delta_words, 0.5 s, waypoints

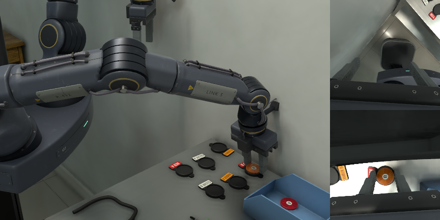R 239 631 894, 17 97 15, 65 0 -76, 40. L -60 394 1155, 0 100 0, -23 0 -97, 110. Camera 653, 0 47 88, 100 0 0

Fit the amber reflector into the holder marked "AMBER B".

R left 3 up 12 away 4 tipaway 0 close 3 L right 0 tipaway 0
